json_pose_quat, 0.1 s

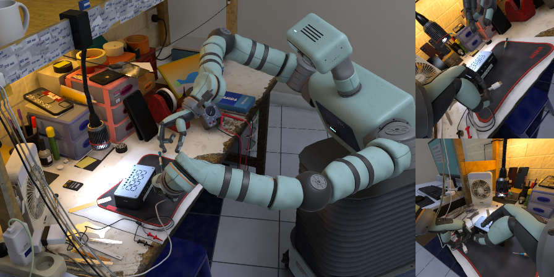R 724 4 148, 30 68 -67, 91 -41 0, 11, tips 13 22 105, 13 56 105, 5 36 63. L 760 75 47, -13 -15 -98, -51 86 -6, 0, tips 15 -32 90, 16 -45 91, 5 -38 54. Camera 959 904 780, -30 -78 -55, -93 36 -2
{"right": {"position": [0.724, 0.004, 0.148], "rotation": [0.222, -0.766, -0.498, -0.342], "gripper": 0.011, "thumb": [0.013, 0.022, 0.105], "index": [0.013, 0.056, 0.105], "middle": [0.005, 0.036, 0.063]}, "left": {"position": [0.760, 0.075, 0.047], "rotation": [0.085, 0.263, -0.959, 0.056], "gripper": 0.000, "thumb": [0.015, -0.032, 0.090], "index": [0.016, -0.045, 0.091], "middle": [0.005, -0.038, 0.054]}}

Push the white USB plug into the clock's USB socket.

{"right": {"position": [0.728, 0.014, 0.137], "rotation": [0.223, -0.764, -0.500, -0.340], "thumb": [0.013, 0.023, 0.104]}, "left": {"position": [0.760, 0.075, 0.053], "rotation": [0.120, 0.325, -0.935, 0.076], "thumb": [0.016, -0.035, 0.089], "index": [0.017, -0.043, 0.090]}}
